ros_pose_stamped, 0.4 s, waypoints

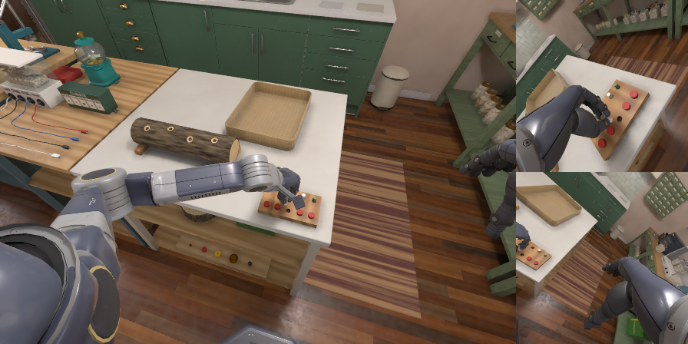R 402 -259 364, 0 0 -100, 100 0 0, 96, tips 15 -12 123, 21 106 124, 4 106 125, -13 107 122, -28 104 102. L 509 47 78, 0 -1 -100, -89 45 -1, 2, tips 16 -38 124, 25 -54 125, 6 -56 125, -10 -40 61, -21 -40 55. Camera 108 20 669, 62 18 -76, 27 -96 0
right_pose: {position: {x: 0.4021, y: -0.2593, z: 0.3641}, orientation: {x: -0.707, y: -0.707, z: 0.001, w: 0.001}}
right_gripper: {position: 0.0960}
right_thumb: {thumb_x: 0.0149, thumb_y: -0.0120, thumb_z: 0.1231}
right_index: {index_x: 0.0211, index_y: 0.1057, index_z: 0.1242}
right_middle: {middle_x: 0.0039, middle_y: 0.1063, middle_z: 0.1253}
right_ring: {ring_x: -0.0125, ring_y: 0.1067, ring_z: 0.1216}
right_little: {little_x: -0.0282, little_y: 0.1044, little_z: 0.1022}
left_pose: {position: {x: 0.5087, y: 0.0472, z: 0.0784}, orientation: {x: -0.522, y: 0.853, z: -0.004, w: 0.000}}
left_gripper: {position: 0.0017}
left_thumb: {thumb_x: 0.0157, thumb_y: -0.0381, thumb_z: 0.1240}
left_index: {index_x: 0.0247, index_y: -0.0537, index_z: 0.1251}
left_middle: {middle_x: 0.0064, middle_y: -0.0559, middle_z: 0.1252}
left_ring: {ring_x: -0.0099, ring_y: -0.0399, ring_z: 0.0608}
left_little: {little_x: -0.0207, little_y: -0.0397, little_z: 0.0546}

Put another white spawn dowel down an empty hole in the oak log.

right_pose: {position: {x: 0.4019, y: -0.2589, z: 0.3643}, orientation: {x: -0.707, y: -0.707, z: 0.000, w: 0.000}}
left_pose: {position: {x: 0.5349, y: 0.1257, z: 0.1160}, orientation: {x: -0.606, y: 0.795, z: -0.007, w: 0.004}}
left_gripper: {position: 0.0000}
left_thumb: {thumb_x: 0.0170, thumb_y: -0.0520, thumb_z: 0.1195}
left_index: {index_x: 0.0226, index_y: -0.0467, index_z: 0.1223}
left_middle: {middle_x: 0.0060, middle_y: -0.0485, middle_z: 0.1219}
left_ring: {ring_x: -0.0098, ring_y: -0.0408, ring_z: 0.0572}
left_little: {little_x: -0.0212, little_y: -0.0407, little_z: 0.0513}
